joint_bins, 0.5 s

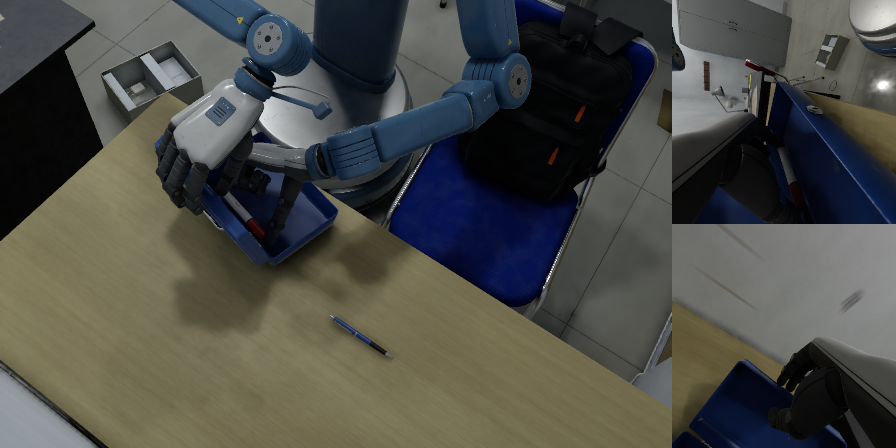R joints 77 -7 -86 77 23 -94 90, 794 259 209, 27 -5 -96, 95 -15 28, 40, tips 21 36 177, 30 97 178, 6 98 178, -18 98 173, -39 100 155. L joints 11 34 -9 106 75 -70 -103, 704 260 39, 65 -16 -74, 25 97 1, 92, tips 21 10 177, 21 -141 178, 9 -64 89, -14 -60 80, -31 -59 73. Torso joints 354. Camera 1191 715 1177, -43 -23 -87, -57 82 7

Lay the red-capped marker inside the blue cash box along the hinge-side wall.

128 128 128 128 128 128 128 75 128 128 128 128 128 128 128 128 128 128 128 128 128 128 128 130 127 126 124 128 128 126 143 127 128 128 128 128 128 128 128 128 128 128 128 128 128 128 128
